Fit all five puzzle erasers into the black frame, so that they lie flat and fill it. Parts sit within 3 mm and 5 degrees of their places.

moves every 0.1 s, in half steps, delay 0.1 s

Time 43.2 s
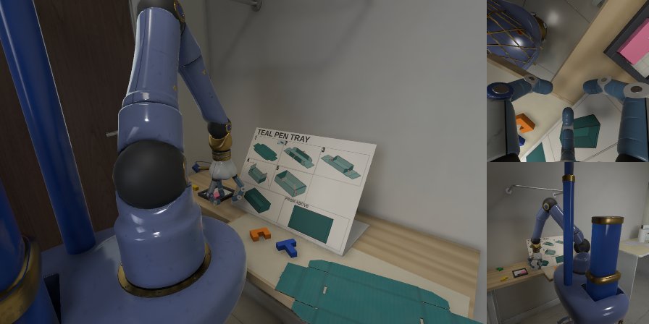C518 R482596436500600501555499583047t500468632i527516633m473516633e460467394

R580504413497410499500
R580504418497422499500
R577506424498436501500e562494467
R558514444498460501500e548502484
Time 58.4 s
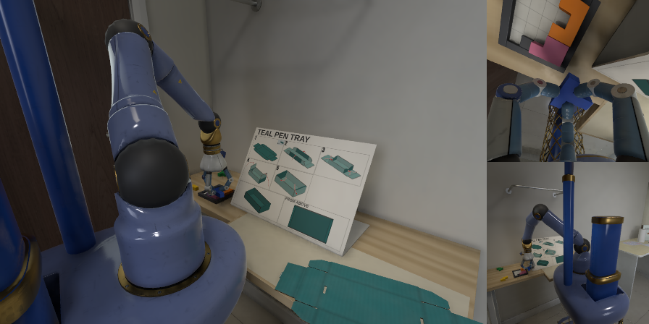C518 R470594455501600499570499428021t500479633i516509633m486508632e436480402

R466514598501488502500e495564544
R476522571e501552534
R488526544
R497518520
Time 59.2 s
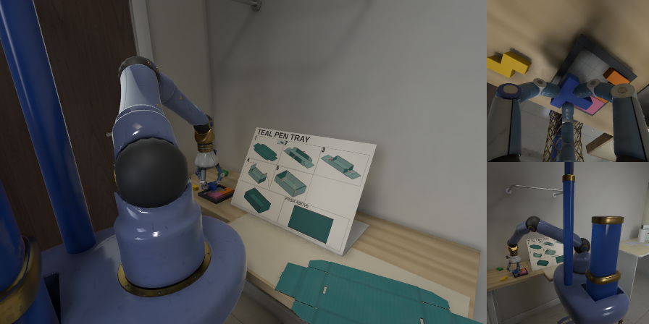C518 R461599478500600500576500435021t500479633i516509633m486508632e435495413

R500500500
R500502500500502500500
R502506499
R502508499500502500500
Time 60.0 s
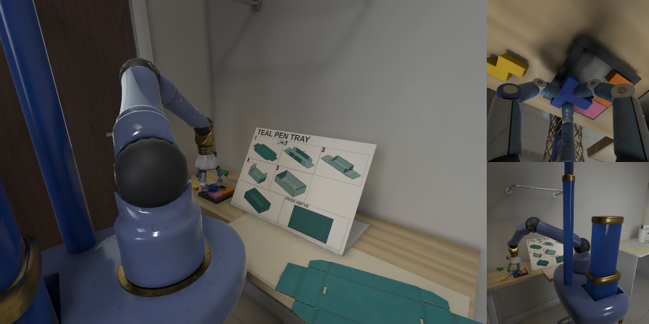C518 R461602478500600500575500434021t500479633i516509633m486508632e435497414

R502508499
R500508500
R497508499
R497508499
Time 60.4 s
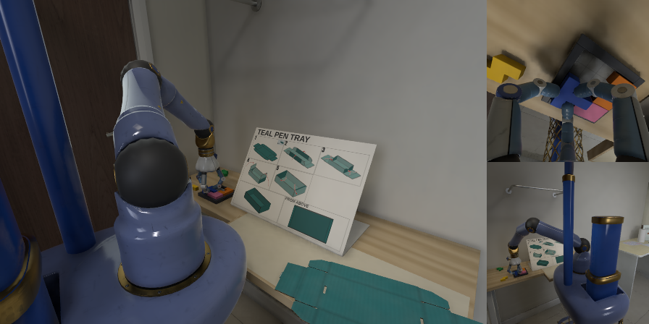C518 R461604478500600500575500434021t500479633i516509633m486508632e435498414

R499506498
R500504500
hold
Ri493494495m505498497
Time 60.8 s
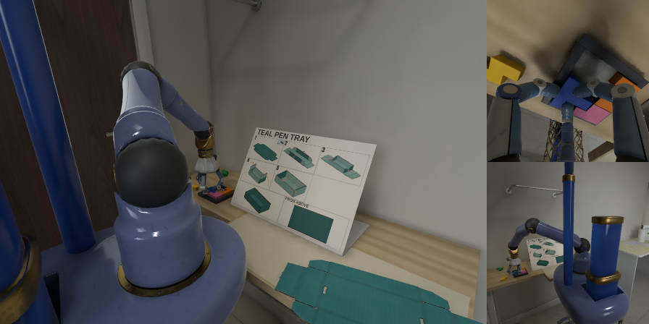C518 R461605478500600500575500434021t500479633i516509633m486508632e435498415

R500500500t500505498m506498497
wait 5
R500498500t500503499i496496497m503499498
Rt500501500i499500500m501500500
Rt500499500i501500500m499500500
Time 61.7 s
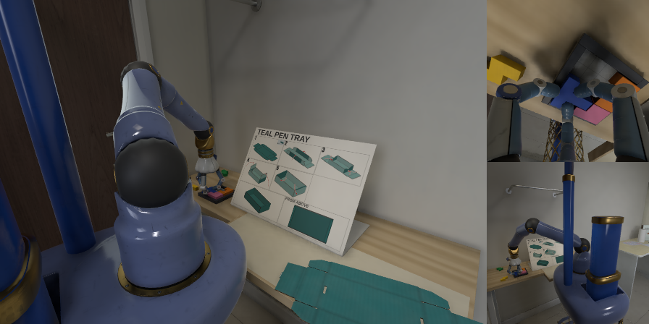C518 R461605478500600500575500434021t500479633i516509633m486508632e435498415

R502498499t500498500i502501500m498501500
R502494499t500497500m497501500
R500488500i503501500m497502500
R493474504500498500500t500493500i507504500m491505500
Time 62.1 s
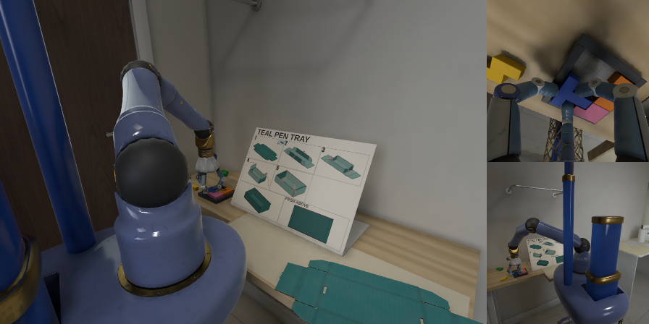C518 R461604478500600500575500434026t500476633i518510633m484509633e435498414

R484462509500494500500t500490502i511507501m487508502
R477466513500476500500t500488508i514509508m484509509
R475480517500456500500t500490508
R471492519500436500500
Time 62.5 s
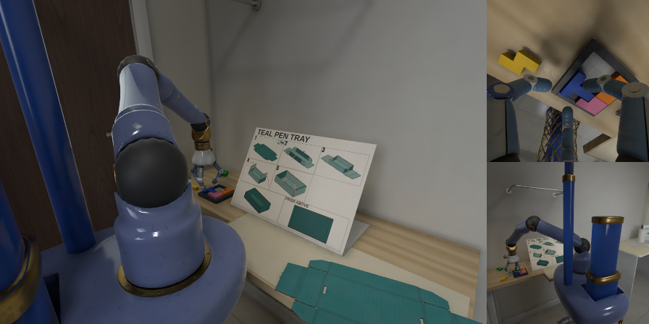C518 R458598480500600500583500444055t500464638i531517638m469517638e435495413

R468496521500420500500t500496503
R466498522500414500500t500499500
R466500522500414500500t500498501
R467502519500426500500t500501499
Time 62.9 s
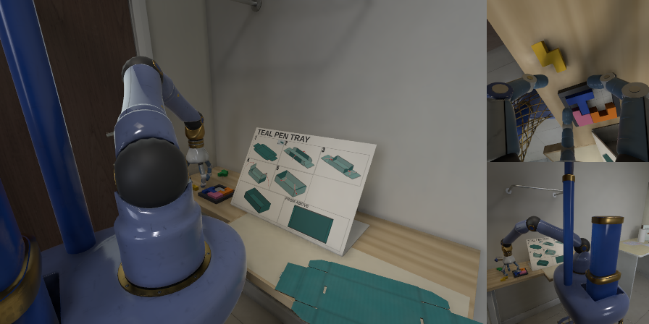C518 R451597485500600500600500500063t500460642i534520641m465519641e437496414

R470506517500440500500
R475514517500462500500
R478518515501482502500
R488514507
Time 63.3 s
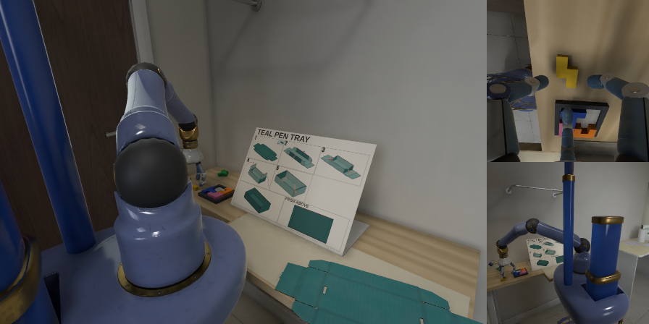C518 R445599488501600500593500538063t500461642i534520641m465519641e438499416

hold
hold
R500500500500500500500
hold
R500502500t500502498i497499497m503499497
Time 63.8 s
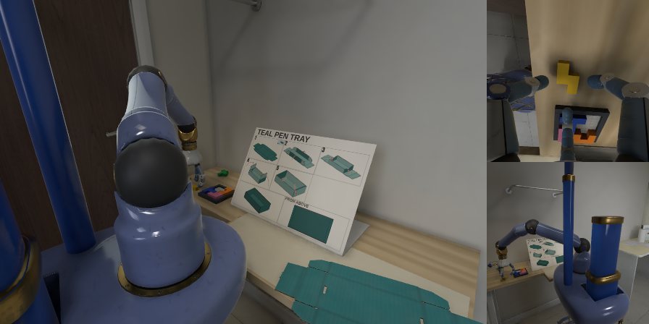C518 R443600489500600500592500538063t500461642i534520641m465519641e438501417

R502512499t500505494i495497494m505498494e490512503
R503524501500502500500e494518506
R501528502i496498494m504498494
R500522500t500501498i496498496m504498496
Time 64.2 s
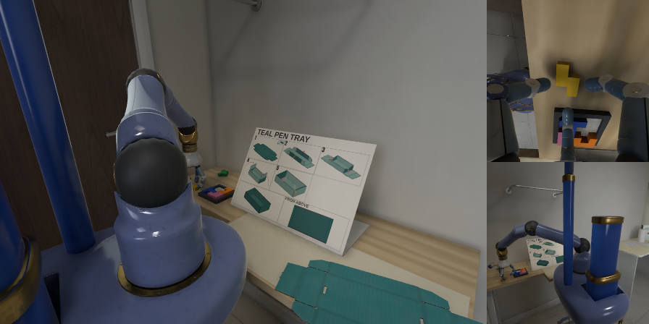C518 R444603489500600500593500538053t500465637i530517636m470517636e437503417

R500512500i496498498m504498498
Rt500502497i496498499m504498499
Rt500503498i496497500m505497500
Rt500504499i496497500m505497500
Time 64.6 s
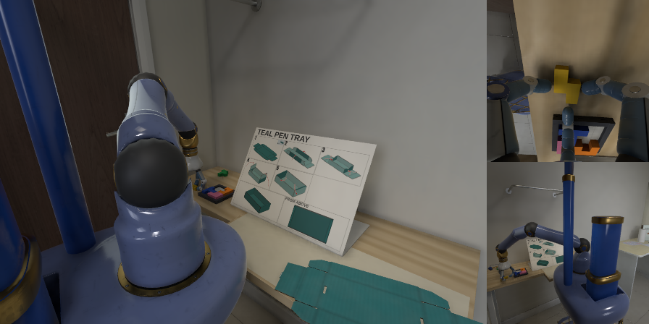C518 R444606489500600500593500538046t500467634i525515633m474515633e437505418

Rt500504500i496497500m504497500
Ri496498500m505497500
Rt500498500i501500500m505497500
Ri501500500m505497500
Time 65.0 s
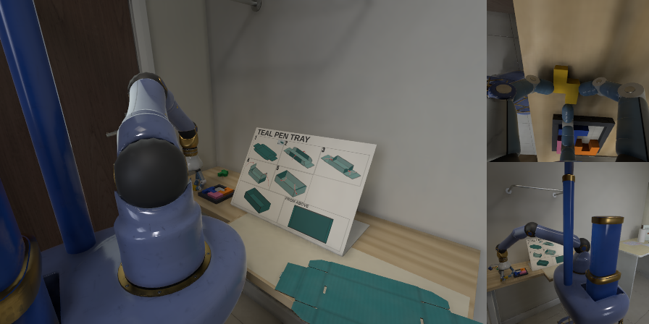C518 R444606489500600500593500538036t500470633i522513633m480512633e437505418

Rm505497500
Ri499499499m501500499
Rt500502499i496498498m502499498
Rt500503499i495497498m502499498
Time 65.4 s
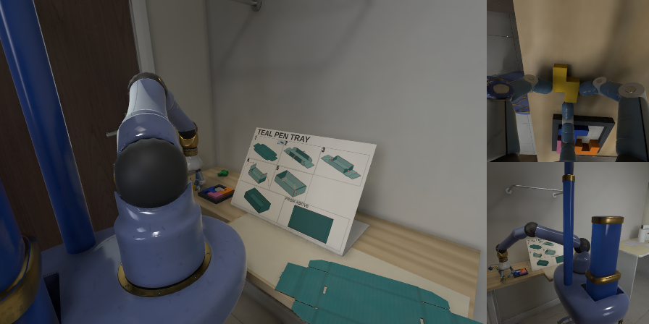C518 R444606489500600500593500538035t500468633i523513633m485509633e437505418

hold
Rt500502499m503499499
Rt500503499i496497498m503498498
Rt500503498i495497497m504498498
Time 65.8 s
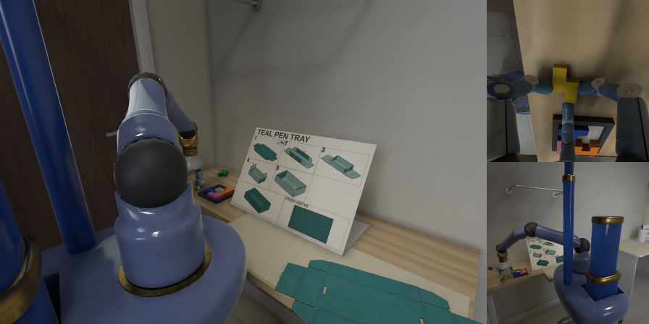C518 R444606489500600500593500538032t500469633i521512632m485509632e437505418

hold
hold
R502476499500498500500
R508454498500492500500t500504499
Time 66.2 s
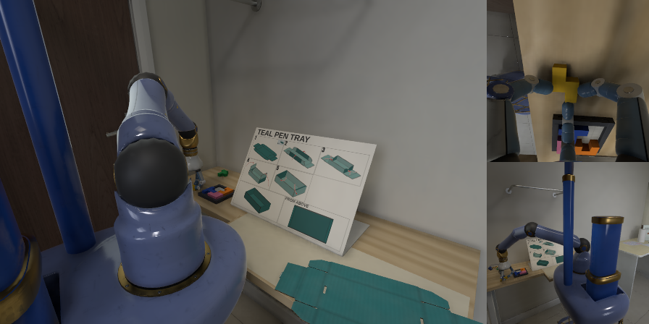C518 R444606489500600500593500538031t500469632i520512632m486508631e437505418

R518452499500472500500
R527464499500448500500
R537474497499428498500
R546480497499414498500t500504498i495495497m504497498
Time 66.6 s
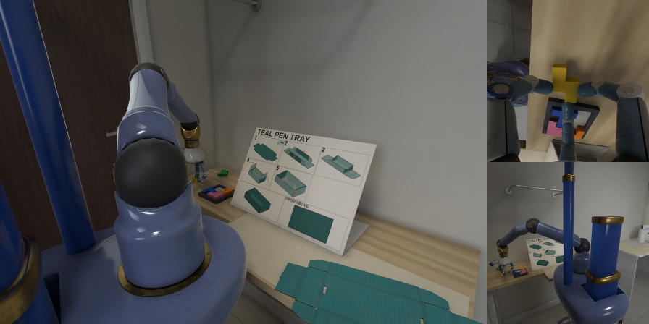C518 R447597489500600501583500556031t500469633i520512632m486508631e440498416

R548488496498406501500t500505498i494495496m505497497
R548494496498404501500
R549498497500406500500m504497497e540492502
R549502497499408498500i494495496
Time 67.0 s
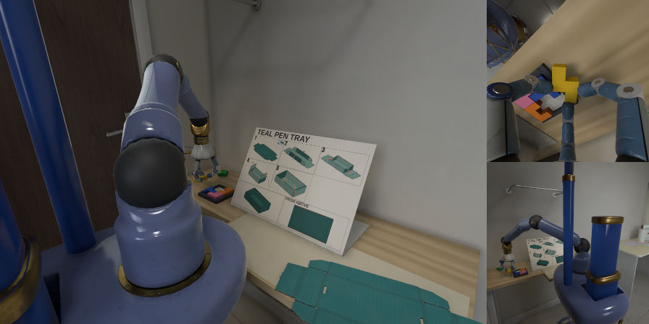C518 R457594488500600500528500596031t500469633i520512632m486508631e450494416

R548506496499420498500
R544508496500438500500
R533516497500462500500
R524524498500484500500
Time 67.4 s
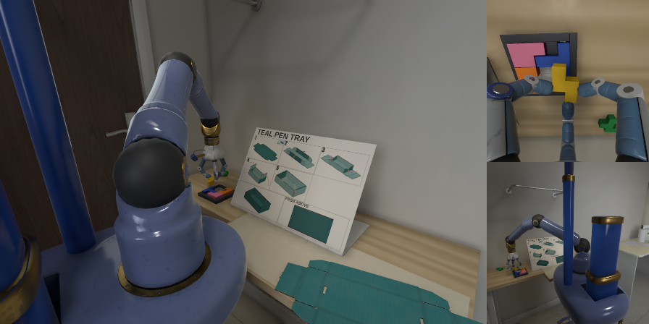C518 R467596487500600500469500595031t500469633i520512632m486508631e459493417

R513518499
hold
R500498500500500500500
hold
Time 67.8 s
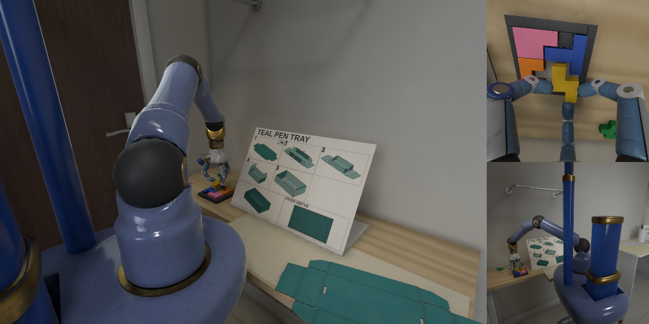C518 R471599487500600500463500593031t500469633i520512632m486508631e461495418

R500500500
R498502501500504500500
R498504504500506500500
R498508504
R498510501
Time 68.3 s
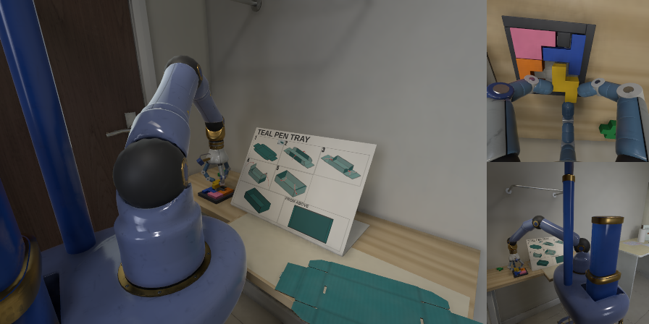C518 R470600488500600500464500593031t500469633i520512632m486508631e461496418

R500510500
R501508497t500506497i494494496m503497498
R498506497
R498506497
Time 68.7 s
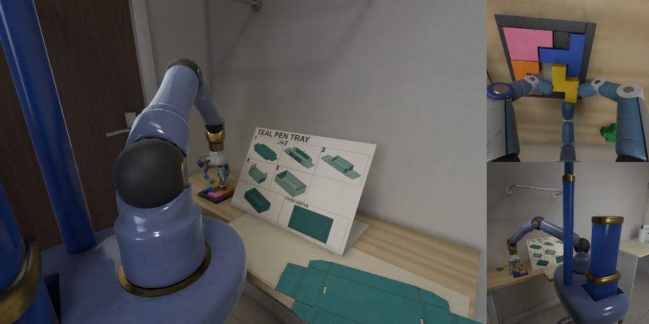C518 R470602488500600500465500594031t500469633i520512632m486508631e461497419

R499510498
R500510500
R498508501
R497504502
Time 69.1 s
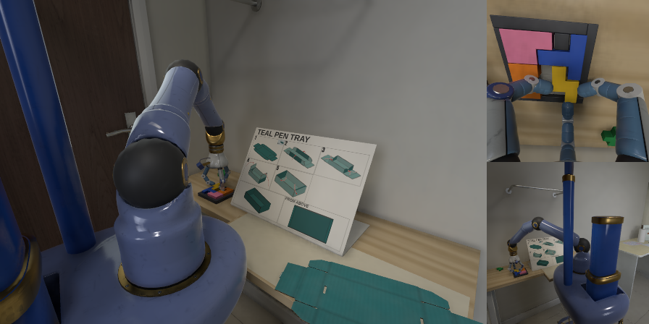C518 R470604488500600500465500594031t500469633i520512632m486508631e461498419

R498504501
R500504500
R500502500
hold
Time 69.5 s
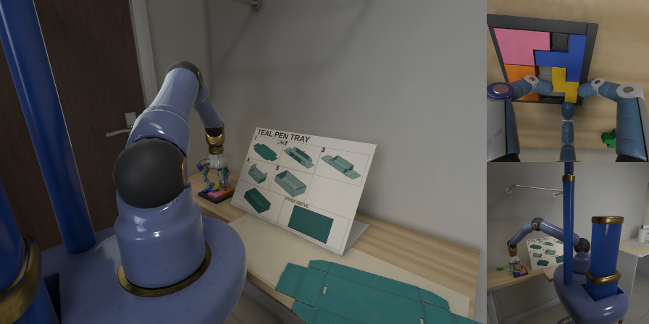C518 R470605488500600500465500594031t500469633i520512632m486508631e461499420

hold
Rt500504498i496495497m502498498
R500498500t500501500i499499500m501499500
Rt500499501i501500500m499500500
R500498500t500499502i501501500m499501500
R500494500500502500500t500498503i502501500m498501500
R500488500t500498503i503502500m497502500
R499472498t500493507i508504503m492505500
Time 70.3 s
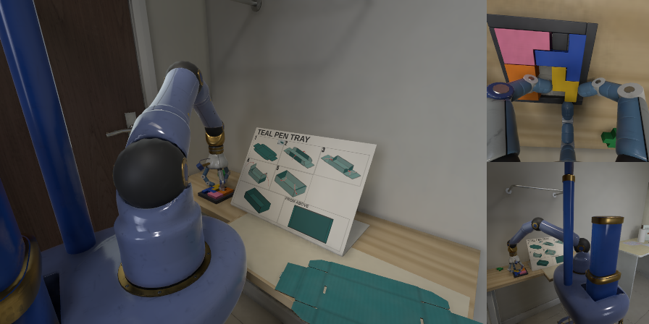C518 R470604488500600500465500594034t500467635i521512632m485508632e461498420

R500458496500504500500t500493508i509505506m486508504
R501464493500518500500t500494505m487508506
R499476494500536500500t500498501
R499482494500554500500t500502497i502501501
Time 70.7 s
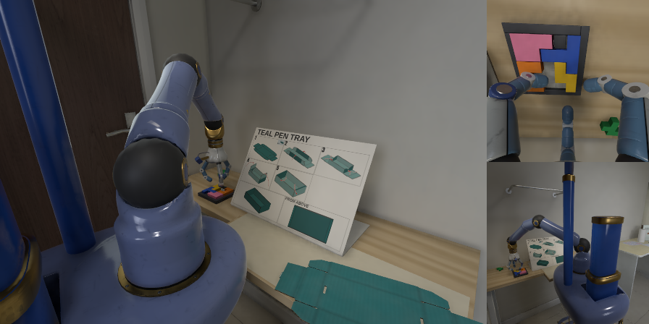C518 R470597487500600500471500596055t500459643i530517637m473515635e460494417

R501480493500562500500t500504496m498501501
R501482493500556500500t500503496
R501486493500544500500t500502498
R500492496500524500500t500501499
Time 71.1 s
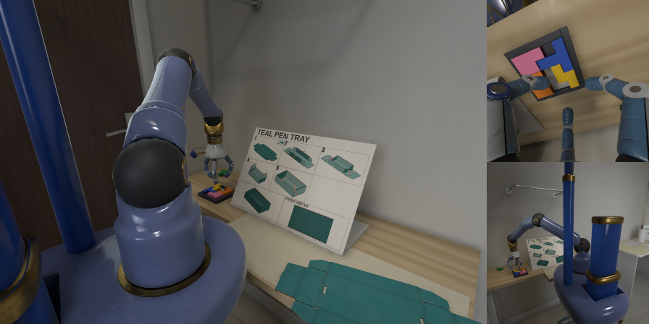C518 R470593486500600500512500599057t500463639i531518638m469518638e457491416

R499496498
R500500500500502500500
hold
hold
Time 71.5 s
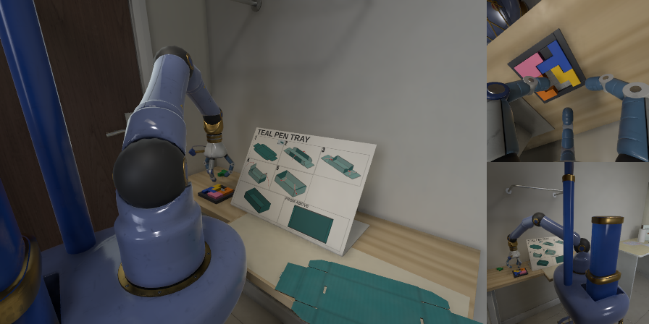C518 R469592485500600500523500597056t500464638i531518638m469518638e456490415

hold
B501505498
B502515496
R499500503 B504525493
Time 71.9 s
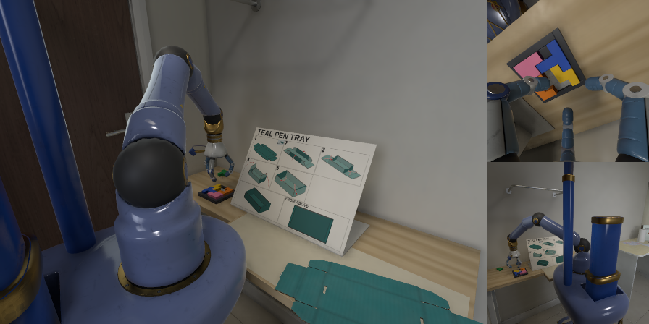C518 R470592486500600501524499597056t500464638i531518638m469518638e456490416

B506533490
B507540488
B508544487
B508546487
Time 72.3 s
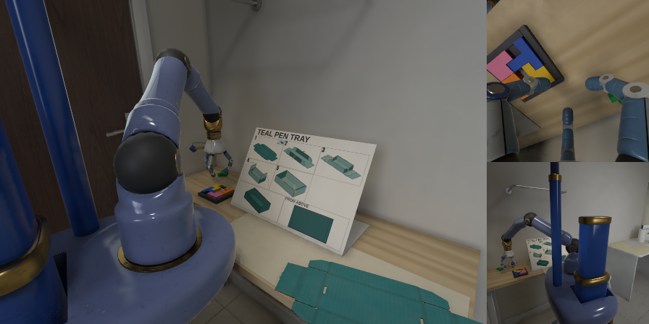C518 R467592500500600500527500596056t500464638i531518638m469518638e452490428

B508545487
B507542488
B506536489
B505527492
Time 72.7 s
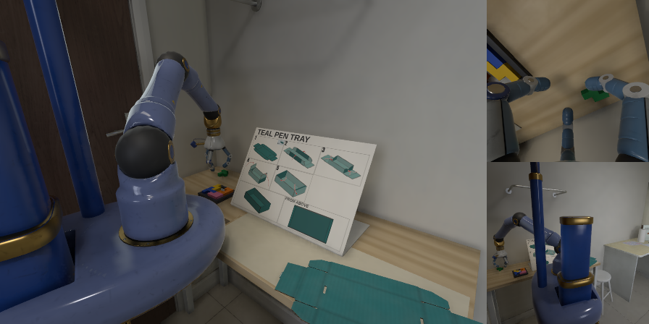C518 R465592516500600500530500595056t500464638i531518638m469518638e447490445

B503518495
hold
hold
hold
